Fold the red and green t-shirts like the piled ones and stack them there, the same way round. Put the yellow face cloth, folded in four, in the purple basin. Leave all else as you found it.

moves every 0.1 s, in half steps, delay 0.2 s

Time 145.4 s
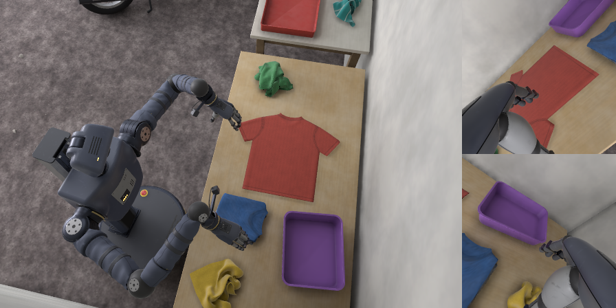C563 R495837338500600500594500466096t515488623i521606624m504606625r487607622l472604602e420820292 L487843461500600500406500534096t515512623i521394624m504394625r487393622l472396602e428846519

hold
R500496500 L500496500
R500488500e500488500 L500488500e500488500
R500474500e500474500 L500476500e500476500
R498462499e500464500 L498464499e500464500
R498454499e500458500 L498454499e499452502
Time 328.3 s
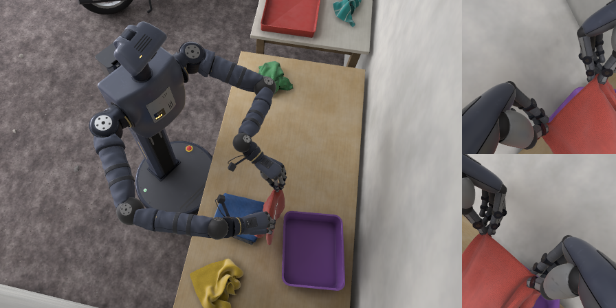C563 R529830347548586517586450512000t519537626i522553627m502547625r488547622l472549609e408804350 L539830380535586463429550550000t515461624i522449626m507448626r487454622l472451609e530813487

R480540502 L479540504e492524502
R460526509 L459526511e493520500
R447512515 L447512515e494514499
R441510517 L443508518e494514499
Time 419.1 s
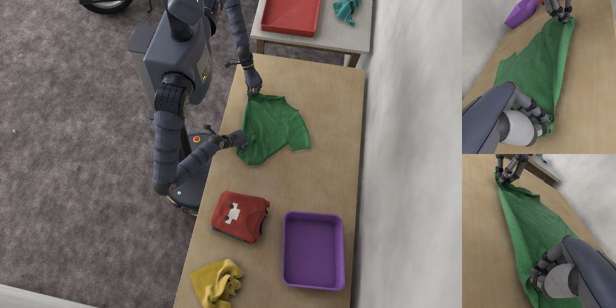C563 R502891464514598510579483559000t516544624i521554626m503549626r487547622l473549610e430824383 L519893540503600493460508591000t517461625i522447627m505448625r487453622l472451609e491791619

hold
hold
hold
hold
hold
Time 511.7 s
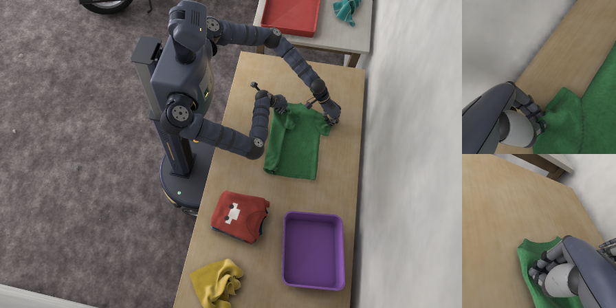C563 R551894514500600500584500554000t515550622i523553626m504550625r487552622l472553610e517828423 L616896494504600497422506562000t515455622i517441626m504445625r487450622l473447609e543824567

R503496499
R503496499m500500499r500504500l500501500
hold
hold
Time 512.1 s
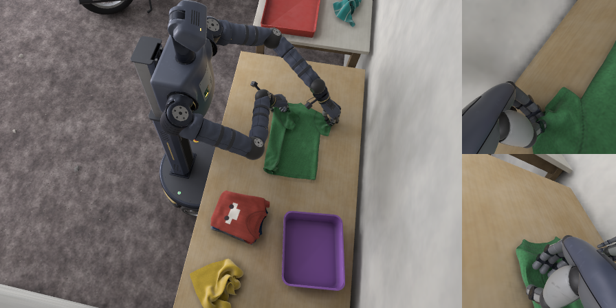C563 R551893514500600500585500553026t515527624i521567626m504568626r488566622l472570609e517828423 L616896494504600497422506562000t515455622i517441626m504445625r487450622l473447609e543824567

R502500501
hold
R503498499
R504488498
R506476494
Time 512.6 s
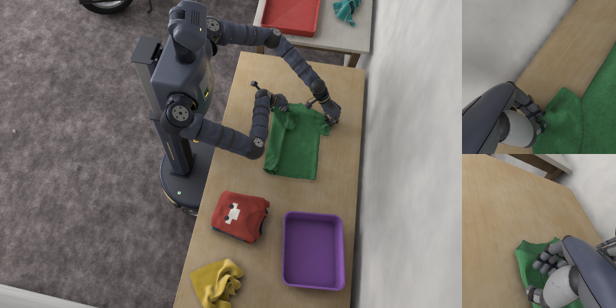C563 R551892514500600500585500553027t516526624i521568625m504568625r488568622l472570609e517827423 L616896494504600497422506562000t515455622i517441626m504445625r487450622l473447609e543824567

R508460491
R512450484501502503500e511466481
R515454474501504503500
R519468467500506500500
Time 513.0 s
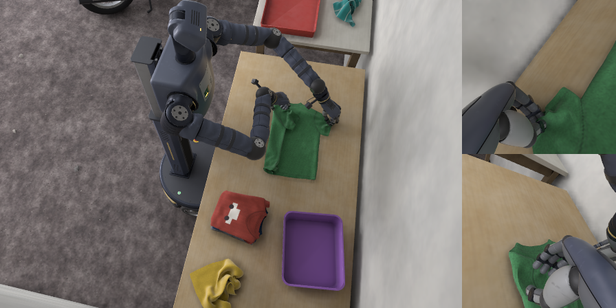C563 R552885513500600500585500553027t516526624i521568625m504568625r488568622l472570609e518825421 L616896494504600497422506562000t515455622i517441626m504445625r487450622l473447609e543824567

R521482457500508500500
R522486448500510500500
R523490437501512498500
R525492429501514498500e486486445
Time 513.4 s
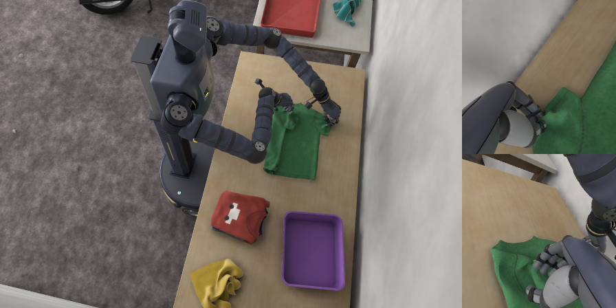C563 R555879504500600500588500548027t516526624i521568625m504568625r488568622l472570609e519820414 L616896494504600497422506562000t515455622i517441626m504445625r487450622l473447609e543824567

R529494424500514500500
R528494421500516500500
R529496419501518498500
R530498418501518498500
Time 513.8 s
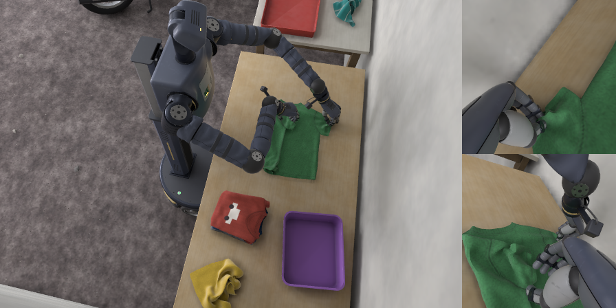C563 R560877489501600501592499539027t516526624i521568625m504568625r488568622l472570609e515817403 L616896494504600497422506562000t515455622i517441626m504445625r487450622l473447609e543824567

R530498418501518498500e476486451
R531500421500518500500
R530500425500518500500
R531504428500516500500
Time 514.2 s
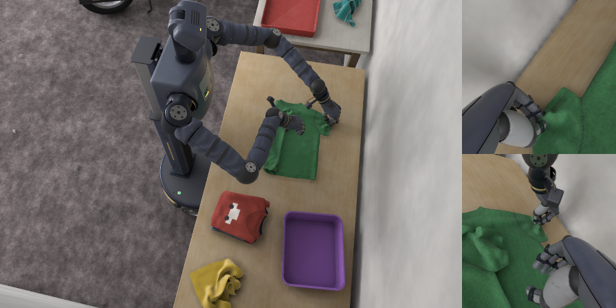C563 R566876471503600501597497526027t516526624i521568625m504568625r488568622l472570609e510815391 L616896494504600497422506562000t515455622i517441626m504445625r487450622l473447609e543824567

R532506426498516499500
R532508426498518499500
R532510426500518500500e480492474
R535512425500518500500
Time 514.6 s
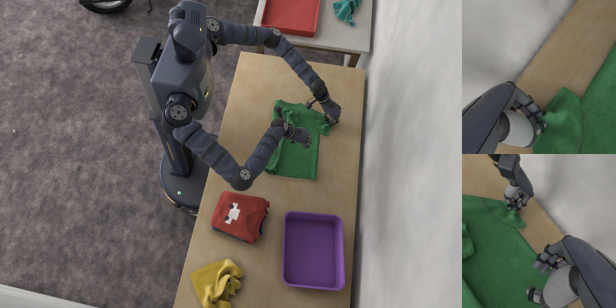C563 R572876455504600501599496513027t516526624i521568625m504568625r488568622l472570609e504814384 L616896494504600497422506562000t515455622i517441626m504445625r487450622l473447609e543824567

R536514426500520500500
R533520431500518500500
R531522435498518499500
R532524442498516499500
